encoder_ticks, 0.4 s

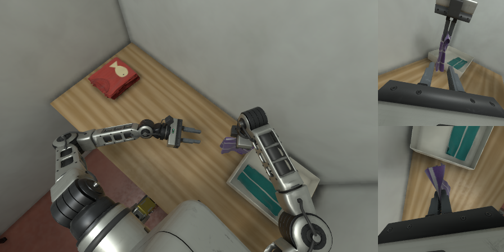R joints 100 5 -96 66 -87 94 119, 523 -16 1014, 8 -13 -99, -86 -51 -1, 4. L joints 6 55 -24 123 -84 22 -44, 435 122 981, 56 -81 -17, -82 -57 0, 32. Torso joints 417. Base. Camera 224 61 1653, 31 16 -94, 63 -77 8
3180,2107,959,2797,1055,3112,3406,4,2116,2676,1779,3444,1091,2301,1553,32,417,0,0,2048

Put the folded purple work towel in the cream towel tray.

3187,2096,951,2794,1046,3122,3402,4,2105,2673,1784,3441,1104,2302,1533,32,417,0,0,2048
